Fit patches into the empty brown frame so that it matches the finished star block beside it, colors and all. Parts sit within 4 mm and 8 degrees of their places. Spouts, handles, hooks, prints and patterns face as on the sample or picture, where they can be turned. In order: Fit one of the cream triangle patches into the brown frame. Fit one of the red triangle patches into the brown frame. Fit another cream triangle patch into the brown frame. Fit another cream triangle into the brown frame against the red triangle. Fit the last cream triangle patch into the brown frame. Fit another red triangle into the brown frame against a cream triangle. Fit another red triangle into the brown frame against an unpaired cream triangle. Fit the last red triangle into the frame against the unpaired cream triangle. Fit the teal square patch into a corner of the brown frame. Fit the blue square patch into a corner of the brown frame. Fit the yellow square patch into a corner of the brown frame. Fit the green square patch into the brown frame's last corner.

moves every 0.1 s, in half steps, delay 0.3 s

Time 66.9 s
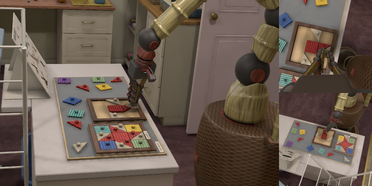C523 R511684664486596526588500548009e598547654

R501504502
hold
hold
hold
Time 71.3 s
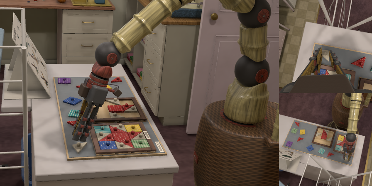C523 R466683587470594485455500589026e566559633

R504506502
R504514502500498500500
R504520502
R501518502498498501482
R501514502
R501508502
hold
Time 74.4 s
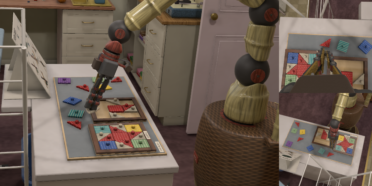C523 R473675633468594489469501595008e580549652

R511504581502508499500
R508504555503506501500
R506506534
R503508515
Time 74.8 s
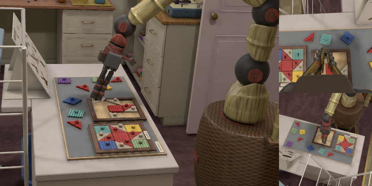C523 R476675655467594492477501597008e582549658

R501512504
R502510499
R503508501
R503504501
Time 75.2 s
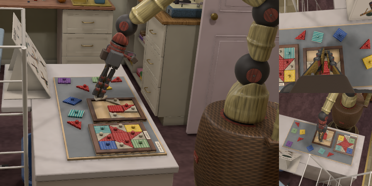C523 R477677664467594493479500598008e582549660

R503502501
hold
hold
hold
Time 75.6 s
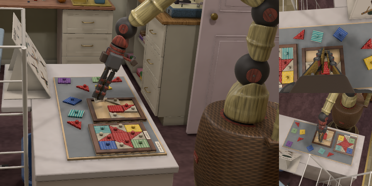C523 R476679664467594494479499598008e581550660

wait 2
R503508501
R503518501
R503524501
R501522502
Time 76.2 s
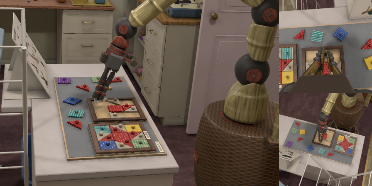C523 R476680664467594494479499598008e581550660

R501518502
R503514501500500500514
R503508501
R503504501
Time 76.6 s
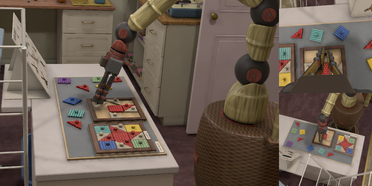C523 R476684664467594494479499598008e579552661

hold
hold
R503498501
hold
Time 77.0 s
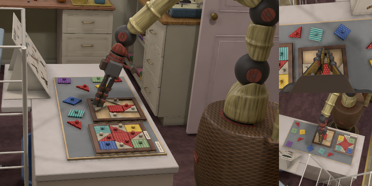C523 R476687664467594494479499598009e577553661

hold
hold
R502480499
R498466494500500500504
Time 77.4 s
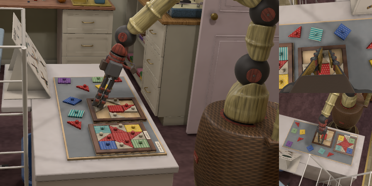C523 R477687664467594494479499598022e577553661

R487456470500498500500
R475462445499494498500
R461468420499490498500
R456482406501488497500
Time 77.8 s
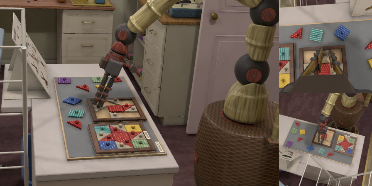C523 R476684663467594494479499598022e579551660

R456488402501488497500
R460496404499488498500
R464498418500490500500
R472504437500492500500
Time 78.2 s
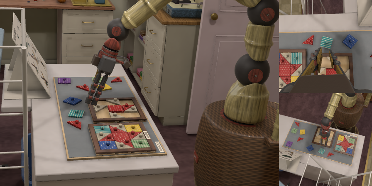C523 R469678649469595492474500597026e575551656

R482504459
R490506478497496499500
R497508492
R500512500
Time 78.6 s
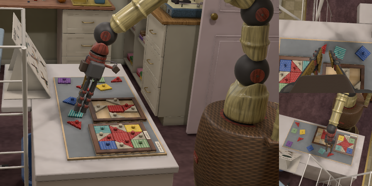C523 R461679632471595491467499594026e568554650

R501510502
R501508502
hold
R504502502
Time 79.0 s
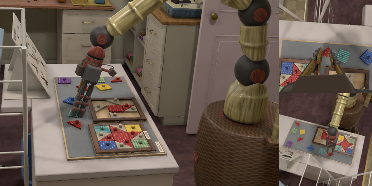C523 R460681628472595490466500594026e565556648

hold
hold
hold
hold
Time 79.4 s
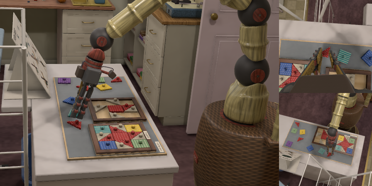C523 R460683628472595490466500594026e564557648

hold
R502506503
R502514503
R502522503
R501520502501502502482
R501514502
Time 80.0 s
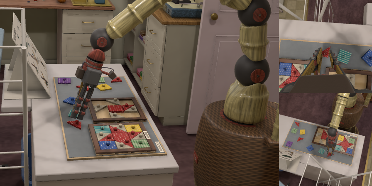C523 R460684628472595490466500594026e564557648

R501506502
R501500502
hold
hold
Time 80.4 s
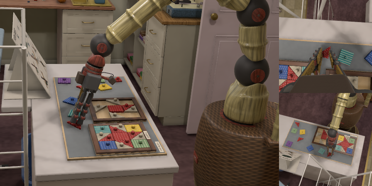C523 R460688628471595491466499594026e562559648

hold
hold
hold
hold
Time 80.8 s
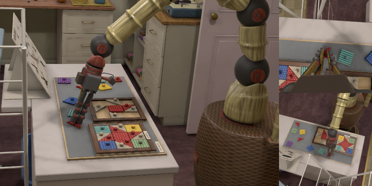C523 R460688628471595491466499594010e562559648

hold
R502482503
R506464506
R520448515498498501500
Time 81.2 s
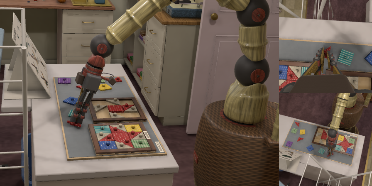C523 R460688628471595491466499594009e562559648

R542446527499496498500
R565452543499492498500
R580462555500492500500
R592478561500490500500
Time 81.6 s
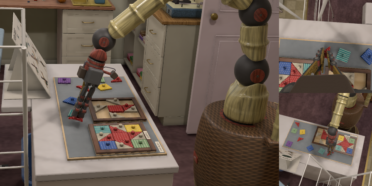C523 R462682630471595490466499594009e566556649

R593486563500490500500
R592494561501490497500
R587498557501492497500
R574502549501492497500
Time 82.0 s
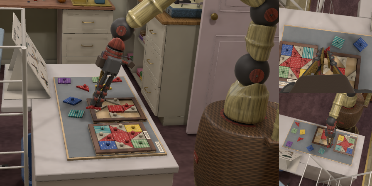C523 R476676639471595488461499592009e581549654

R561504541502494499500
R542508527502496499500
R526508517
R511510509
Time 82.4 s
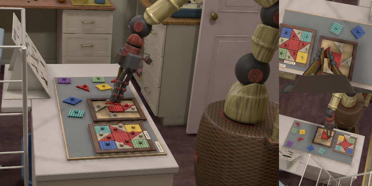C523 R494675651472595486454500589009e594545657

R505512504
R503512501
R503508501
hold
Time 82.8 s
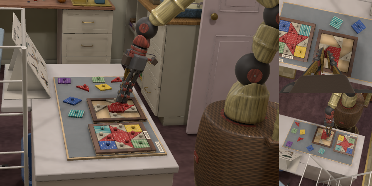C523 R499678654473595486453499588009e598545658

R501500502
hold
hold
hold
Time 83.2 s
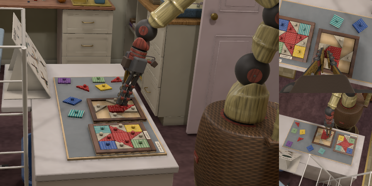C523 R499680654473595486453499588009e597546658

hold
hold
R503508501
R503518501
R501526502
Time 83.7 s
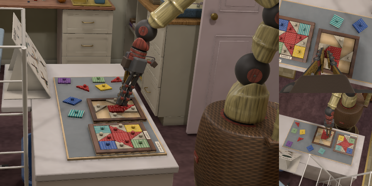C523 R499680654473595487453499588009e596546658

R501522502
R504520502
R504514502500498500513
R503508501
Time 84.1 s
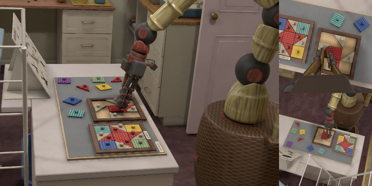C523 R499683654473595487453499588009e594547658

R501504502
hold
hold
hold
